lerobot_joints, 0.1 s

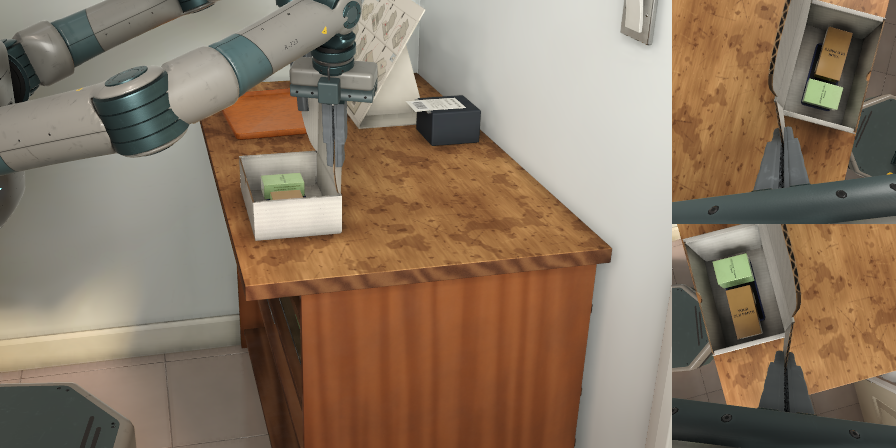R joints 108 28 -88 71 109 -94 -30, 709 -151 154, 2 21 -98, 97 -24 -3, 2. L joints 110 33 -89 87 108 -89 -2, 663 142 155, 9 -20 -98, -84 -53 3, 2. Torso joints 485. Base. Camera 658 -1578 682, 3 91 -41, 100 -4 0
{"right_j1.pos": 107.7, "right_j2.pos": 28.0, "right_j3.pos": -88.5, "right_j4.pos": 71.1, "right_j5.pos": 109.4, "right_j6.pos": -94.3, "right_j7.pos": -30.1, "right_grip.pos": 2, "left_j1.pos": 110.0, "left_j2.pos": 33.2, "left_j3.pos": -89.4, "left_j4.pos": 87.0, "left_j5.pos": 108.3, "left_j6.pos": -89.5, "left_j7.pos": -1.7, "left_grip.pos": 2, "t1.pos": 485.1, "forward.pos": 0.0, "left.pos": 0.0, "turn_left.pos": 0.0}

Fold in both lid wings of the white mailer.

{"right_j1.pos": 109.5, "right_j2.pos": 29.4, "right_j3.pos": -90.5, "right_j4.pos": 76.5, "right_j5.pos": 109.0, "right_j6.pos": -91.5, "right_j7.pos": -14.0, "right_grip.pos": 0, "left_j1.pos": 111.8, "left_j2.pos": 32.7, "left_j3.pos": -91.2, "left_j4.pos": 90.0, "left_j5.pos": 107.5, "left_j6.pos": -88.5, "left_j7.pos": 13.7, "left_grip.pos": 0, "t1.pos": 484.5, "forward.pos": 0.2, "left.pos": -0.1, "turn_left.pos": 0.0}
